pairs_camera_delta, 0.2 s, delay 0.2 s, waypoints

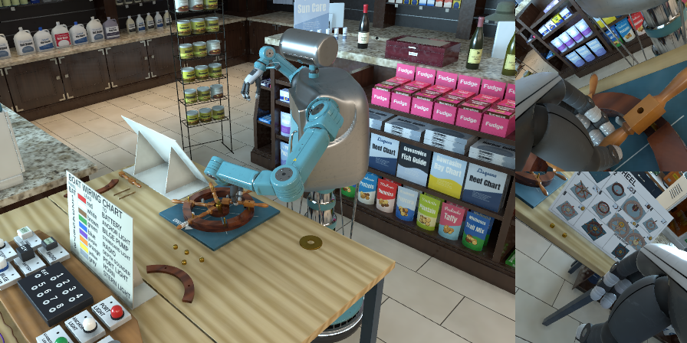R -24 -367 2256, 3 88 47, -82 29 -49, 31, tips 15 24 125, 21 69 125, 4 70 125. L -78 111 1761, 9 87 48, -30 48 -82, 11, tips 16 -32 124, 21 -58 125, 4 -57 125. Base. Camera 991, -3 -88 -47

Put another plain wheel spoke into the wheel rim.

R: position x=+1 y=+1 z=+1 grip=-1 thumb thumb_x=+0 thumb_y=+0 thumb_z=+0 index index_x=+0 index_y=+0 index_z=+0 middle middle_x=-1 middle_y=+0 middle_z=+0 | L: position x=+0 y=+7 z=+3 rotation rx=+0.4 ry=+0.3 rz=-0.1 grip=-11 thumb thumb_x=+0 thumb_y=-9 thumb_z=-3 index index_x=+0 index_y=+5 index_z=-1 middle middle_x=+1 middle_y=+5 middle_z=-2 | base forward=+0 left=+0 turn_left=+0.0
